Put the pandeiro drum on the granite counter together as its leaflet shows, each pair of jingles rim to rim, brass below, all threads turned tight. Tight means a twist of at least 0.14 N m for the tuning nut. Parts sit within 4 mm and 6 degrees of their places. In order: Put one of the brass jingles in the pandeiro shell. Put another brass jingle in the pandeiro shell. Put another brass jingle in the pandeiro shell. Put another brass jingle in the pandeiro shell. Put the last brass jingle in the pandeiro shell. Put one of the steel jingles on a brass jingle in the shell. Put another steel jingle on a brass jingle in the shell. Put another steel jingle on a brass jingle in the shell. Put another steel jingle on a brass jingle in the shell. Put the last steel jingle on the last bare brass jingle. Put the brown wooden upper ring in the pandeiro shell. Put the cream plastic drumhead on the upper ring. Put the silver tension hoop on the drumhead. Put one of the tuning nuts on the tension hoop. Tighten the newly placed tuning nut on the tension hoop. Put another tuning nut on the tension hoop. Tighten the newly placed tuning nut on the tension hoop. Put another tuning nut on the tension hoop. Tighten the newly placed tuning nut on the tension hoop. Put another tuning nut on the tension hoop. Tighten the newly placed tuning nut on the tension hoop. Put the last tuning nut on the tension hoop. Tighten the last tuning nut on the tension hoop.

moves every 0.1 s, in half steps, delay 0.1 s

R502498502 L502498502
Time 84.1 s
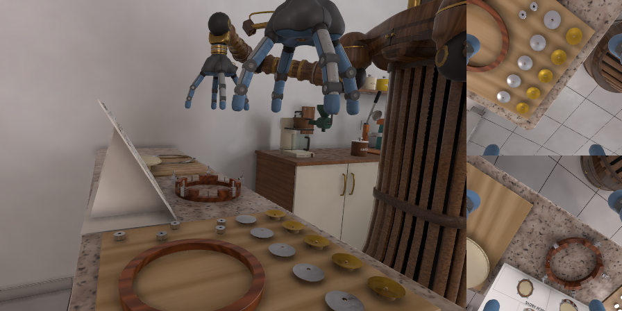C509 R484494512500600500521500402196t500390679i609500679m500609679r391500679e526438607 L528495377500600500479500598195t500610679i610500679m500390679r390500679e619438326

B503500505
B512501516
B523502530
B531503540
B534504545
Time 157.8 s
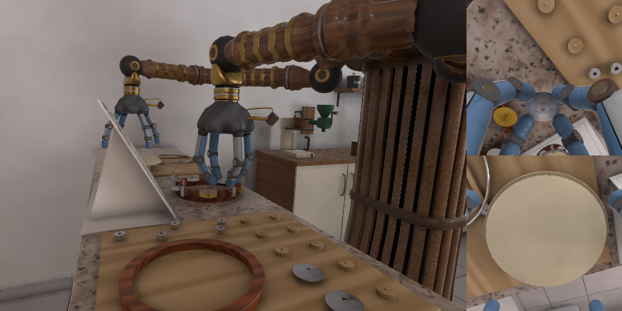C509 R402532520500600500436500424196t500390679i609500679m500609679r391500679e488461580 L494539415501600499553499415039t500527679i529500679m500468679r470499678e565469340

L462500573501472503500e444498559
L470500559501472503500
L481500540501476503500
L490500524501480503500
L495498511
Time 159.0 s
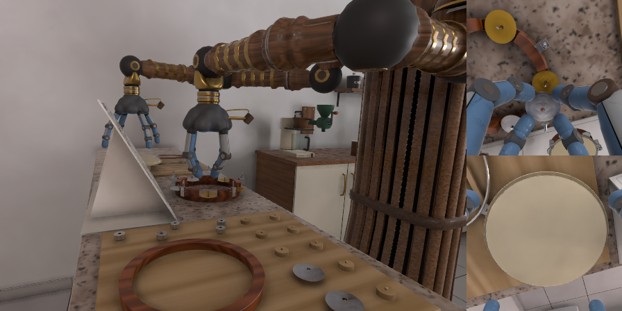C509 R402532520500600500436500424196t500390679i609500679m500609679r391500679e488461580 L483540436500600500576500435039t500527679i529500679m500468679r470499678e550470356

hold
hold
L510512498500498500500
L516528498
L512538498500498500500
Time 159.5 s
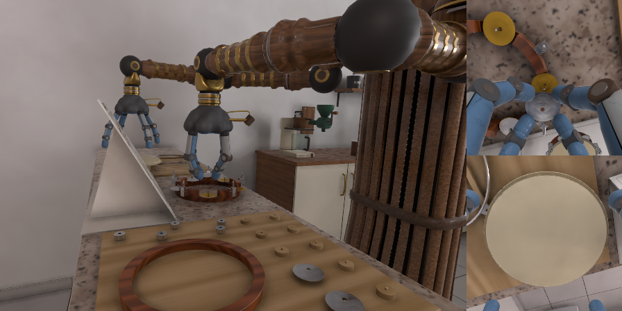C509 R402532520500600500436500424196t500390679i609500679m500609679r391500679e488460580 L484542436500600500577500436039t500527679i529500679m500468679r470499678e551471355

L505540498e497522507
L503534499e498516506
L503524499i489498495m502514494r511502495e498512506
L503518499
L503514499
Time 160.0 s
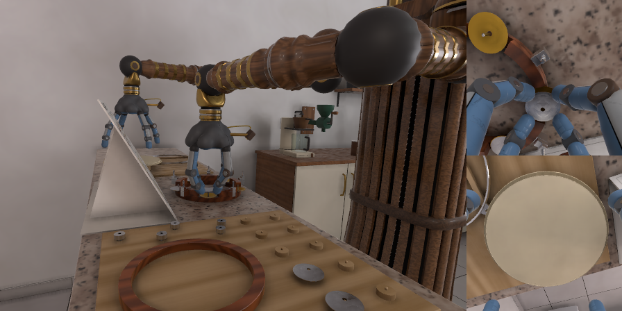C509 R401532520500600500436500424196t500390679i609500679m500609679r391500679e488460580 L484551435500600500577500436039t500527679i529500679m500468679r470500678e551475355

L503510499
L503508499
L503508499
L503508499
hold
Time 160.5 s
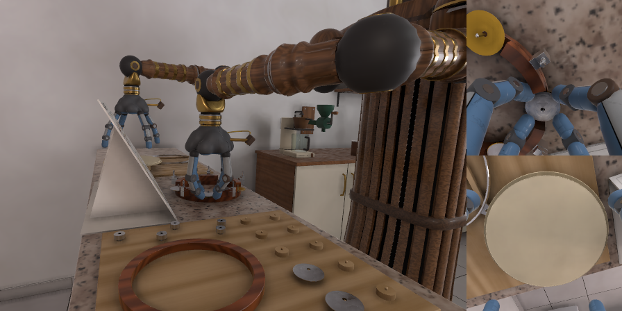C509 R402532520500600500436500424196t500390679i609500679m500609679r391500679e488460580 L484554435500600500577500436039t500527679i529500679m500468679r470500678e552477355

hold
hold
L504500500t500494497i492499496m501510495r509501496
Lt500498499i497500499m500504499r503500499
L503498499t500501500i501500500m500499500r499500500
L503492499t500501500i501500500m500499500r499500500
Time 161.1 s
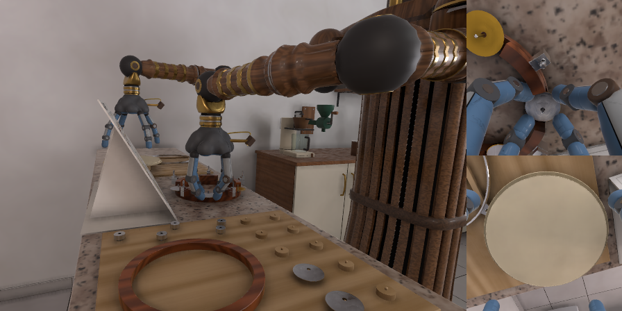C509 R402532520500600500436500424196t500390679i609500679m500609679r391500679e488460580 L484555436500600500577500436040t500527679i530500679m500468679r470500678e552478355

L503480499t500502500i502500500m500498500r498500500
L503470499t500502500i502500500m500498500r498500500
L504454495500498500500t500507500i506500500m500494500r494500500
L511444485500496500500t500512500i511500500m500490500r489500500e505472489
L525454457500496500500t500515500i513500500m500487500r486500500e522472468
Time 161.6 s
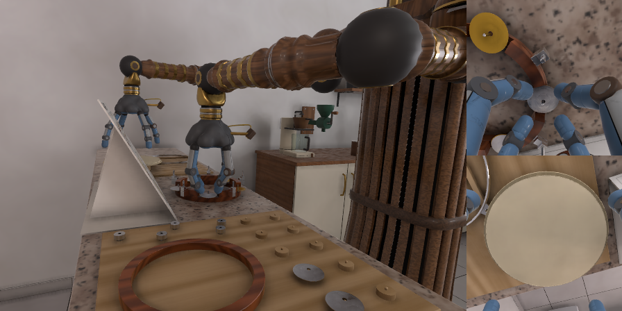C509 R402532520500600500436500424196t500390679i609500679m500609679r391500679e488460580 L485548435500600500578500437048t500531679i533500679m500464679r467500679e552475355

L538470427500496500500m500492500r491500500e545484447
L545482411500494500500m500497500e560494437
L549488408500494500500e567498437
L548492410501494498500e569500441
L548494410501494498500e569498447
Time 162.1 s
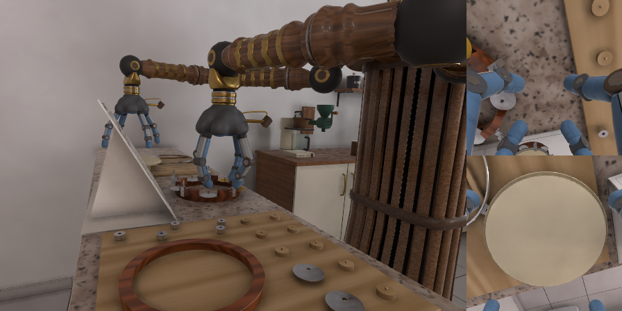C509 R402531520500600500436500423196t500390679i609500679m500609679r391500679e488460580 L494540416499600500581501441073t500546679i546500679m500454679r455500679e566470339

L548496410499494497500
L548498410498494499500
L548500410500496500500e577504457
L549500408501494498500e581498459
L549504408499494497500e579498464
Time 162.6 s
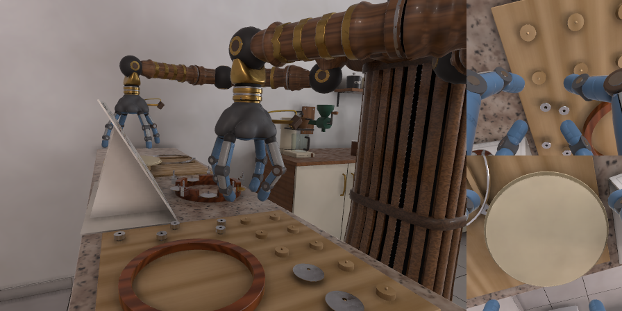C509 R402532520500600500436500424196t500390679i609500679m500609679r391500679e488461580 L507540391499600500583501445073t500546679i546500679m500454679r455500679e589470324

L548508410498494499500e576504472
L547510411500494500500e576508476
L547514411500494500500e577510479
L546518413498494499500e571506483
L544520419498494499500e564510489
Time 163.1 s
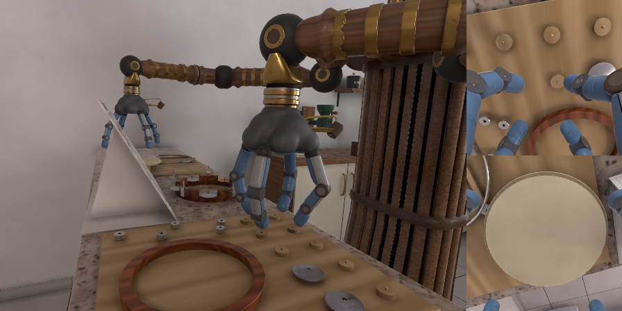C509 R402532520500600500436500423196t500390679i609500679m500609679r391500679e488461580 L520542366499600501587501450073t500546679i546500679m500454679r455500679e613471315

L537518431500494500500e553510493
L530514446500494500500e539504495
L522510464498496499500
L514506478498498499500
L507502488
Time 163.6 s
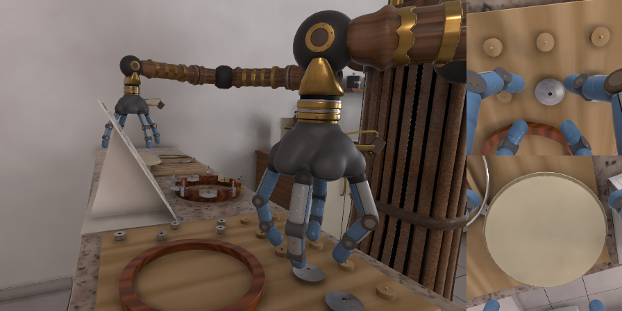C509 R402531520500600500436500424196t500390679i609500679m500609679r391500679e488461580 L529547348500600500589501454073t500546679i546500679m500454679r455500679e628473313

L503500497
hold
hold
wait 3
L501498503
hold
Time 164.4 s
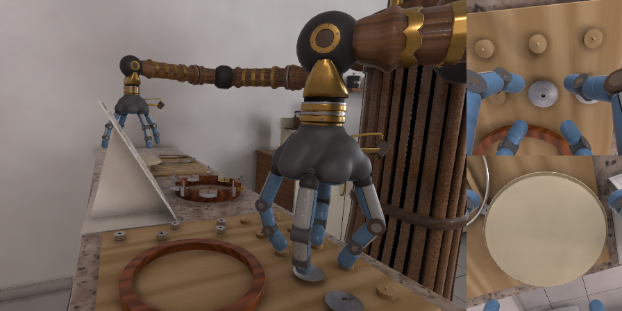C509 R402531520500600500436500423196t500390679i609500679m500609679r391500679e488461580 L530548347500600500589500455073t500546679i546500679m500454679r455500679e629473313

hold
hold
L502512501t500494500i495500500m500506500r505500500
L501524503
L501528503t500494500i495500500m500506500
L502524501t500494500i495500500m500506500r505500500
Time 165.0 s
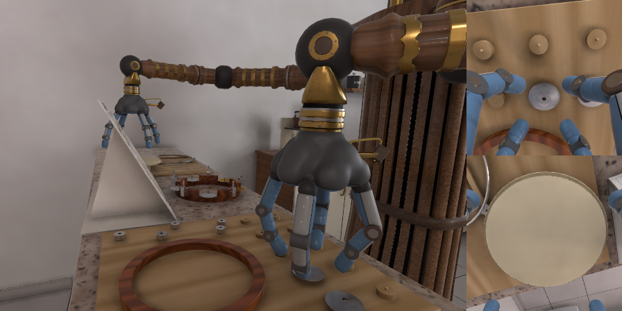C509 R402531520500600500436500424196t500390679i609500679m500609679r391500679e488461580 L530550347500600500589500455065t500542679i543500679m500458679r458500679e629475313

L503520499t500494500i495500500m500506500r505500500
L504514502t500494500i495500500m500506500r505500500
L504508502t500494500i494500500m500506500r505500500
L502502501t500494500i495500500m500506500r505500500
Lt500493499i494500500m500507499r505500500
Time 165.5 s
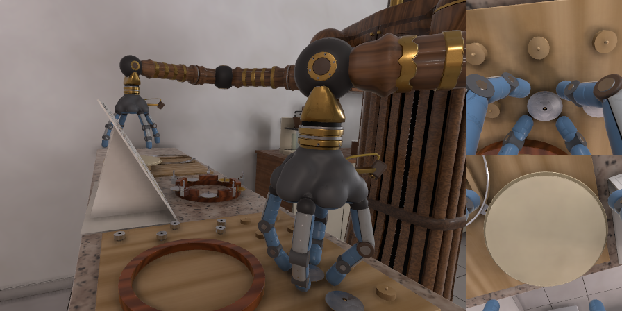C509 R402531520500600500436500424196t500390679i609500679m500609679r391500679e488461580 L530555347500600500589500455049t500534680i536500679m500465680r464500679e629478314

Lt500493499i494500500m500507499r505500500
L503502499t500498499i494500500m500507499r505500500
Lt500499499i494500500m500502499r500501500
L503496499t500497499i498500499m500504498r503501499
L502486501t500493498i494500497m500508497r507500497
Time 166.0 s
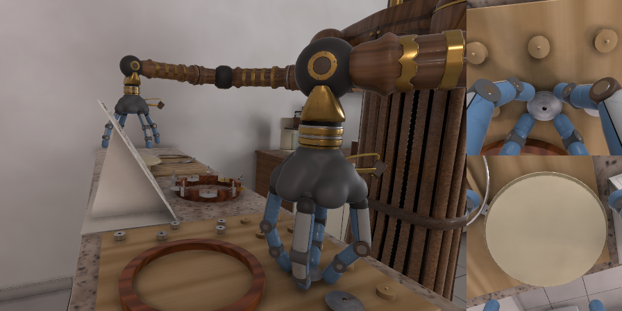C509 R402531520500600500436500424196t500390679i609500679m500609679r391500679e488461580 L530555347500600500589500455042t500530680i529500680m500469680r468500680e629478314

L500468511500502500500t500490496i490500495m500513495r513500495e487482499
L496456524500506500500t500489495i488500494m500515494r514500494e478474499
L490458548500510500500e464480502
L484464572500512500500r513501494e447486505
L482468586500512500500e435486509
